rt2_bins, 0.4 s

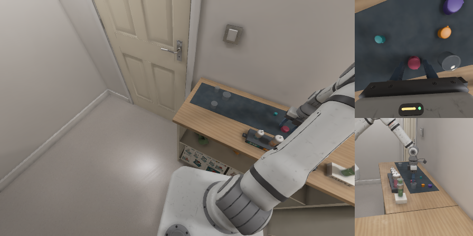R 518 -338 892, 0 0 -100, -44 -90 0, 51. Base. Camera -6 165 1569, 55 12 -83, 22 -98 0

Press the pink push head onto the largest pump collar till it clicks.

0 128 128 117 129 127 128 200 128 128 128
